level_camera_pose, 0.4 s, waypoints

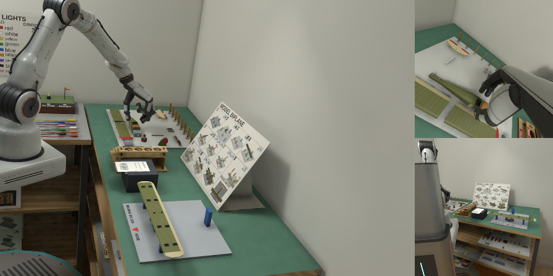R -226 722 1886, -8 100 -3, 94 9 34, 46, tips 22 33 177, 34 100 178, 9 101 178, -14 57 94, -30 56 85. Base. Camera 793, 6 38 92, 99 -16 0
R444681722492600497594509534046t500500500i500500500m500500500r500500500l500500500 B500500500

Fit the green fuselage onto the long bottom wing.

R444688721492600497594509533046i500499500m500499500r500500499l500500499
